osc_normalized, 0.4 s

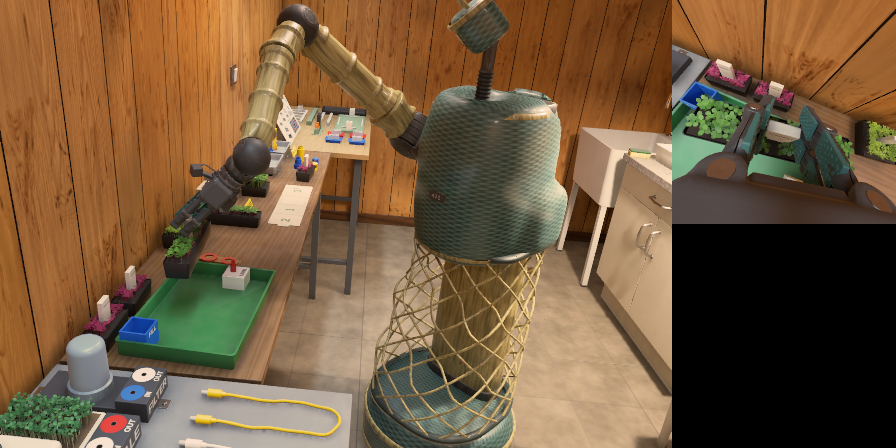R 894 -209 1043, 51 -45 -73, -65 -76 1, 36. Base. Camera 1454 908 1575, -63 -67 -39, -74 66 6

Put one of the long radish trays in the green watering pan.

[0.184, 0.121, -0.264, 0.002, -0.006, -0.174, 0.54, 0.000, 0.000, 0.000]
